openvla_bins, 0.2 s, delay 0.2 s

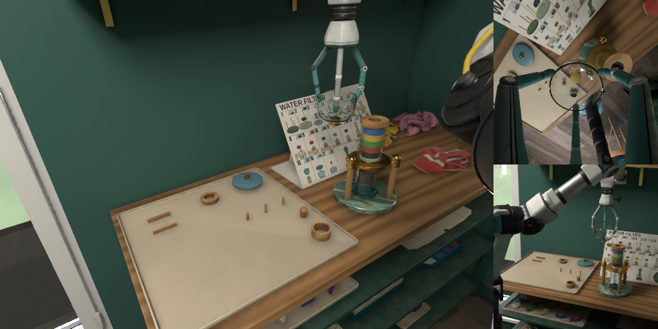R 245 -173 839, 6 88 47, 71 30 -64, 99, tips 0 -54 199, 48 28 200, -49 29 200. Base. Camera 575, -6 -88 -47

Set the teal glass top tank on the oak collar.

155 117 121 128 128 128 122 128 128 128 128 128 128 128 128 128 128 128 128
